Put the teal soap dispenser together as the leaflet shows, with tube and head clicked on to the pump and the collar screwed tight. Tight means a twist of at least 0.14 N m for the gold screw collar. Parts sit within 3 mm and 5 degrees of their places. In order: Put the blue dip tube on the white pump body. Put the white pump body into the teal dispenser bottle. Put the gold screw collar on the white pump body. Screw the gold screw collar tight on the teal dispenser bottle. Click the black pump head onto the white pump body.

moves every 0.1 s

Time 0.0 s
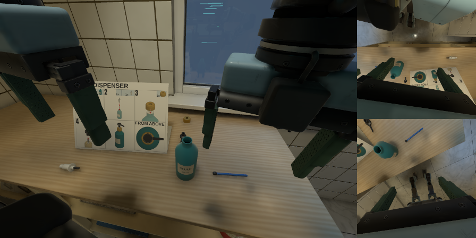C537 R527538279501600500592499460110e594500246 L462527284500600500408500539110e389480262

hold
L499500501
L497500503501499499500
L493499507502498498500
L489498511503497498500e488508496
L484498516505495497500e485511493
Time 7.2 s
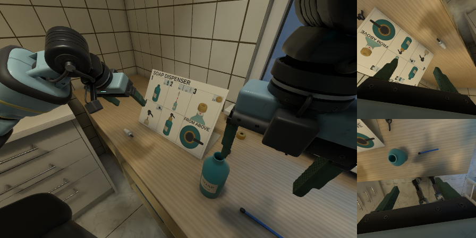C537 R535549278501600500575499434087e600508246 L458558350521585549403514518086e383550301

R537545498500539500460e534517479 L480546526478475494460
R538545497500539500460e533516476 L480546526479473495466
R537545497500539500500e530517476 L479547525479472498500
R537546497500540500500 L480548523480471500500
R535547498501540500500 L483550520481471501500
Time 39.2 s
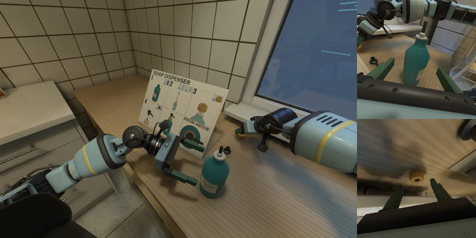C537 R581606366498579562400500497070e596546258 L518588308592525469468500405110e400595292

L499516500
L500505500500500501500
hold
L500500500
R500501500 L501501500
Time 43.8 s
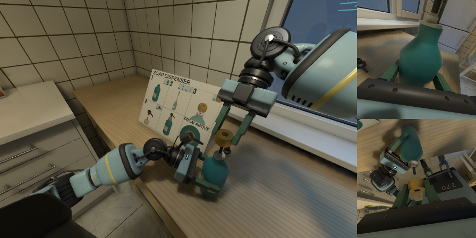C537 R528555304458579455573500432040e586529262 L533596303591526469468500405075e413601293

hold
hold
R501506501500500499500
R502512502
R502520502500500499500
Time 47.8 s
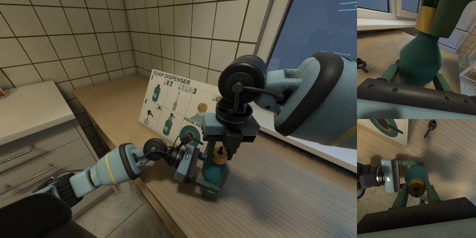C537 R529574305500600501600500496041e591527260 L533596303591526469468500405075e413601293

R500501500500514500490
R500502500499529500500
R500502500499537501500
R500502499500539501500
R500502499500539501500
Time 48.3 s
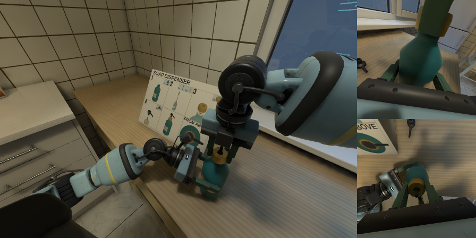C537 R529574305501600501585500448041e591526259 L533596303591526469468500405075e413601293

R499501500499539501500
R499501500499539501500
R499501500500539501500
R499501500500539501500
R499502500500538502500
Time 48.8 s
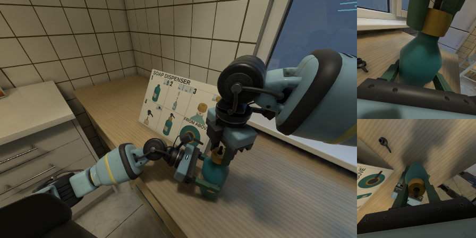C537 R530574305501600501527500404041e590524259 L533596303591526469468500405075e413601293

R499501500500538502500
R499501500500539501500
R499501501500539501500
R499501501500539501500
R499501501500539501500
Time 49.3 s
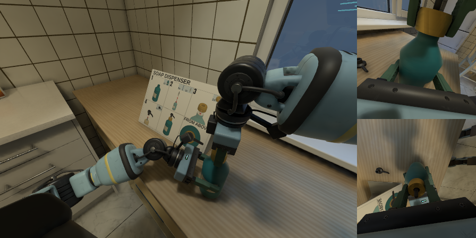C537 R530574305501600500455501411041e590522259 L533596303592526469468500405075e413601293

R499501501501538501500
R499501501501539501500
R499501501500539501500
R499501501500539501500
R500501501501539501500
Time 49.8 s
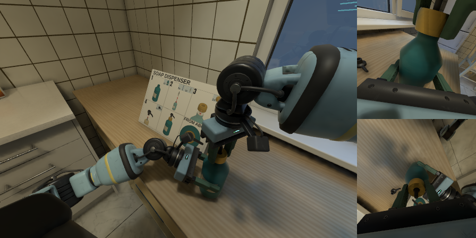C537 R529574305501600500407501465041e590519258 L533596304592526469468500405075e413601293

R500501501501538501500
R500501501500538501500
R499501501500539501500 L501500499500500499500
R500501501501539501500
R500501501501539502500
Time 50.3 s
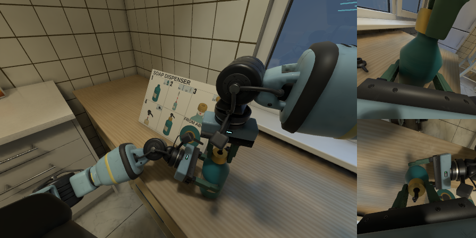C537 R529574304501600500407501536041e589516257 L533596303592526470468500405075e413601293

R500501502501539502500
R500501502500539501500
R499501502501539501500
R500501501501538501500
R500501501501539501500
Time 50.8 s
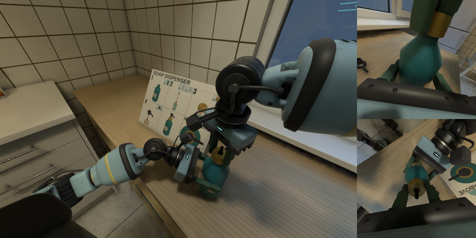C537 R529574304501600500456501590041e588513256 L533596303592526470468500405075e413601293

R500501501501539501500
R500501501501539501500
R500501501501531501500
R500501501501516501500
L500501500
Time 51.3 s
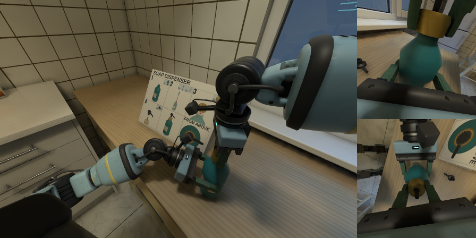C537 R529574305501600500512500599041e587510256 L533596303592526470468500405075e413601293

hold
hold
R501501501501499501511
R501501501501494501500
R501501501501475500500
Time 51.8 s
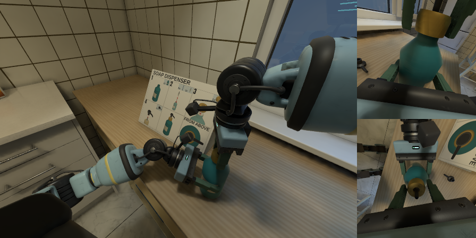C537 R529574305500600500505500600052e588510256 L533596303592526469468500405075e413601293

R500499500501456499500
R500500500501448500500
R500500500500446500500
R500500500500445499500e502508502
R500500500501445499500
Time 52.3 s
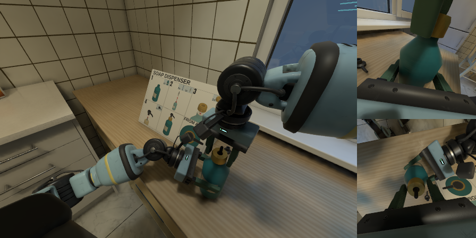C537 R529574305500600501419500558052e589516257 L533596303592526469468500405075e413601293

R500500500501446500500
R500500500500446499500
R500500500500446499500
R500500500500445500500
R501500500501445500500e502506501
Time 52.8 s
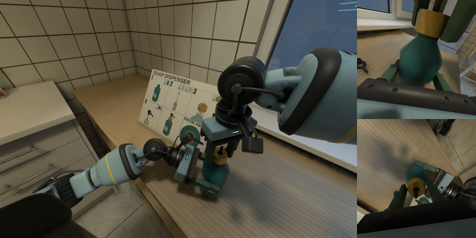C537 R529574305500600500409500459052e590522258 L533596303592526469468500405075e413601293

R501500501501446500500
R500500500500446499500
R500501500500446499500
R500500501501446500500
R500501500501446500500
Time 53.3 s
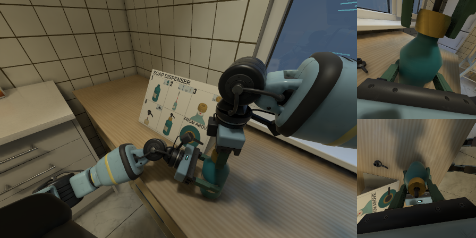C537 R529574305500600501488501401052e591526259 L533596303592526469468500405075e413601293

R500500500500445499500e499502501
R500500500500445499500
R500500500501446499500
R500501500500446499500
R500500500500445499500
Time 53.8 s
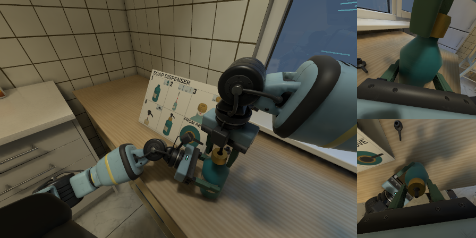C537 R529575305501600501580500440052e591529260 L533596303592526469468500405075e413601293

R500500500500445500500
R500500500500446500500
R501500501501446499500
R500500500501446499500
R500500500500449499500e500500500
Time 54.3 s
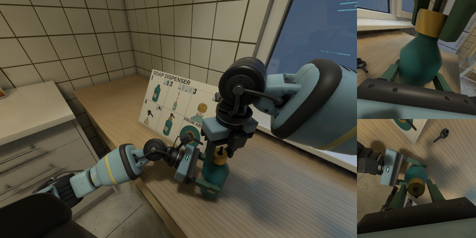C537 R529574305500600501596500528052e591532261 L533596303592526469468500405075e413601293

R500500500500468500500
R500500500500489500500
hold
hold
R500500500500501500460
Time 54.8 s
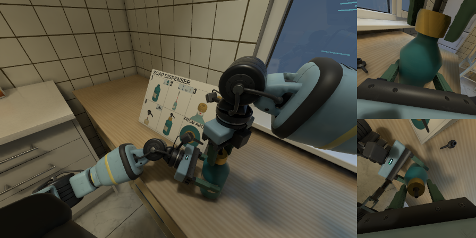C537 R529574305500600501584499554050e591531260 L533596303592526469468500405075e413601293

R499500500500501500460
R500500500500501500460
R500500500500505500490
R500500500500524500490
R500500500499544501490
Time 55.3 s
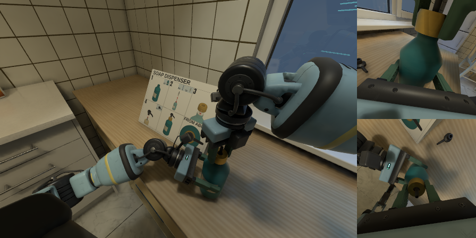C537 R529574305500600501595499530041e591531260 L533596303592526469468500405075e413601293

R500500500499553501500
R500500500499554501500
R499500500500554501500
R499500500500554501500
R499500500500554502500e501493498
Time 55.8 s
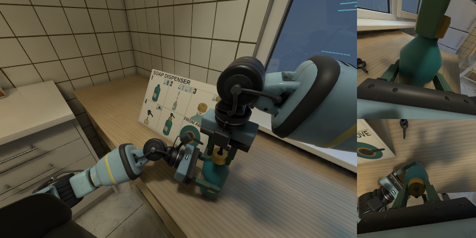C537 R529574305501600501575499434041e591529260 L533596303592526469468500405075e413601293

R499500500500552502500
R499500501500539502500
R499500501500525501500
R500500501501519501500
R500500500501518501500
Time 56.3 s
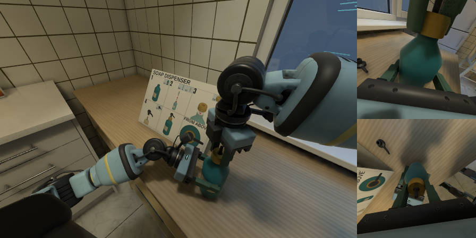C537 R529574305501600500524500403041e591527260 L533595303592526469468500405075e413601293

R500500500501518501500
R499500501500521501500
R499500501500533501500
R499500500501546501500
R500500500501553501500
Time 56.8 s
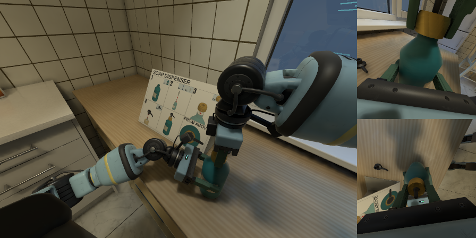C537 R529574304501600501462501408041e591525259 L533595303592525469468500405075e413601293

R500500501500554501500e500492498
R500500501500554501500
R499501500500555501500
R499501500500555501500
R499501500500554501500e499489497
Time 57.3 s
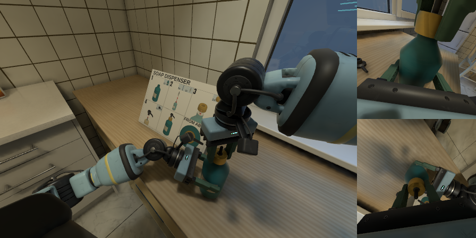C537 R529575305501600501401501486041e590522259 L533596303592526469468500405075e413601293

R499500501500554501500
R499501501500554502500
R499501501500554502500
R499501501500554502500
R499501501501555502500
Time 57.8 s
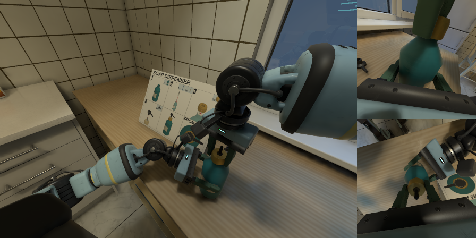C537 R529575305501600500437501578041e589516257 L533596303592526469468500405075e413601293

R499501501501555501500
R499501501501554501500e497487496
R499501501501550501500
R500501501501531501500
R500500501501511501500
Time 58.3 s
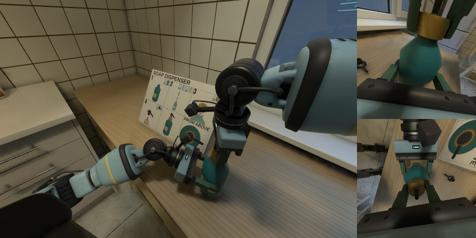C537 R529575305501600500511500599041e587511256 L533596303592525469468500405075e413601293

hold
hold
R499500500501499501511
R499500500501495501500
R500500500501476500500
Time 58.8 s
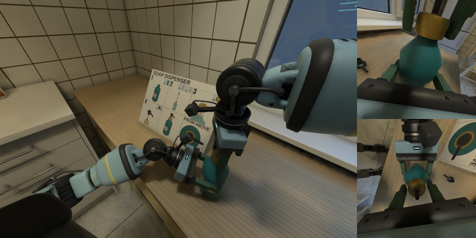C537 R529575305500600501504499600052e588511256 L533596303592526469468500405075e413601293

R501501500501456499500
R501501501500448499500
R500500501500446499500
R500500500501446500500
R500500500500446500500
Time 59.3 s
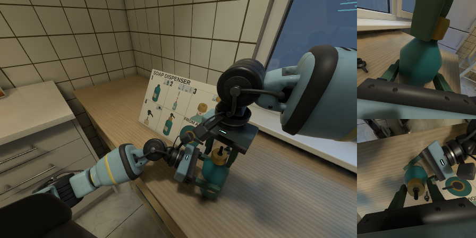C537 R529575305500600501419499558052e590517257 L533596303592526469468500405075e413601293

R501500500500446499500e501507502
R500500500501446499500
R500500500501445499500
R500501500500445500500
R501500500500446500500
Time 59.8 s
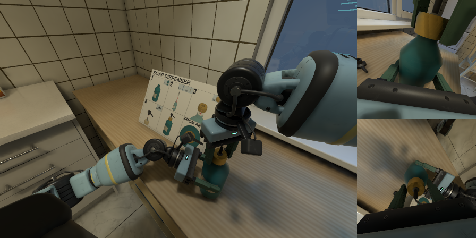C537 R529575305500600501409500459052e591522259 L533596303592526469468500405075e413601293

R501500500500446499500e501506501
R500500500501446499500
R500500500501446500500
R500500500500446500500
R500501501500446499500
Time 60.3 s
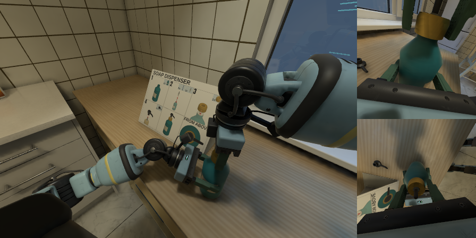C537 R529575305500600501488501401052e591526259 L533596303592526469468500405075e413601293

R500500501500445499500e499503501
R500500500500445499500
R500500500501446500500
R500500500500446500500
R501500500500446499500
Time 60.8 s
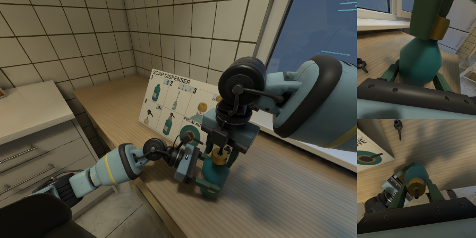C537 R529574305500600501580500440052e591529260 L533595303592526469468500405075e413601293

R500500500501446499500
R500501500501445499500e500501500
R500501500500445499500
R500500500500446499500
R500500500500450500500
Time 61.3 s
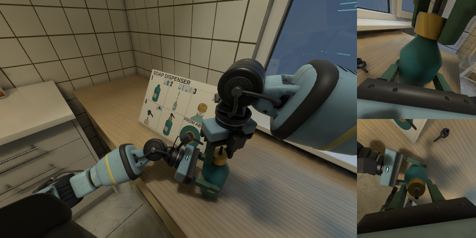C537 R529575305500600501593499537052e591532260 L533596303592526469468500405075e413601293

R500500500500469500500
R500500500500489500500
R500500500
hold
R500500500500501500460
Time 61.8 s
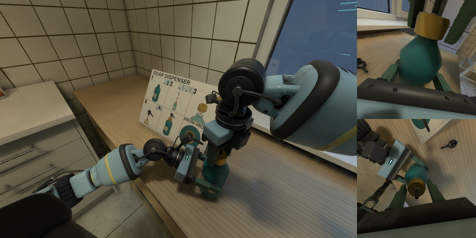C537 R529575305500600501584500554052e591533261 L533596303592526469468500405075e413601293

R500500500500501500460
R500500500500501500460
R500500500500501500490
R500500500500505500490
R500500501500522500490
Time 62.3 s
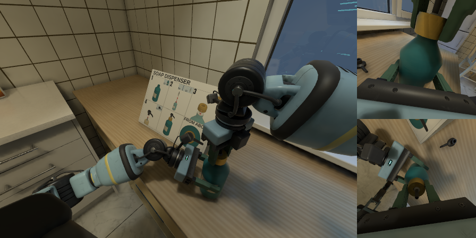C537 R529575305500600501589500546040e591532261 L533596303592526469468500405075e413601293

R500500501500541500500
R500500500500550500500
R500501500500551501500
R500501500500551501500e501494499
R500500500499551501500
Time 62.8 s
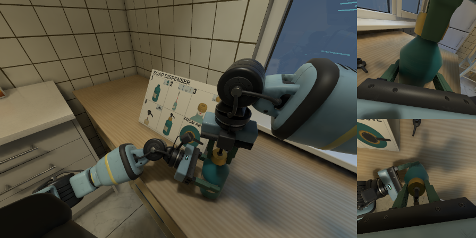C537 R529575305501600501590500456040e591530260 L533596303592526469468500405075e413601293

R499500500499551501500
R499501500500551502500
R499501500500551502500
R499501501500551502500e501493498
R499501501500551502500
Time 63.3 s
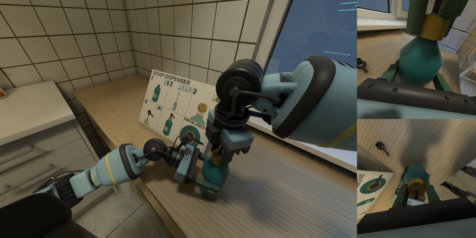C537 R529576305502600500514500401040e590527260 L533596303592526469468500405075e413601293

R499501501500551502500
R499501500501551502500
R499501500501552502500
R499501501501552502500
R499501501501551502500
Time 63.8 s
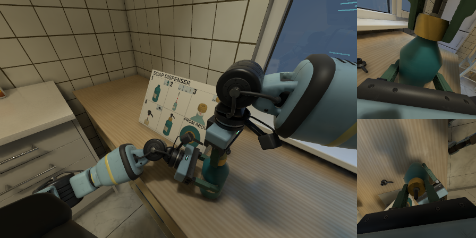C537 R529576305501600500425501433040e591525259 L533596303592526469468500405075e413601293

R499501501501551501500e501492497
R499501501500551501500
R499501501500551501500
R500501501501551501500
R499501501501551501500
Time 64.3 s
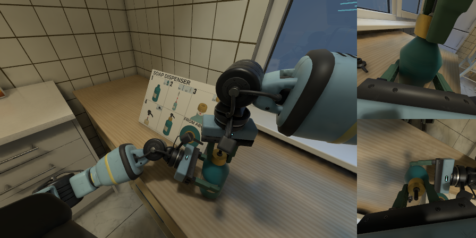C537 R529575305501600500401501515040e590520258 L533596303592526469468500405075e413601293

R499501501501551502500e500491497
R499501501501551502500
R499501501501550501500
R499501501501548501500
R499501501501544502500
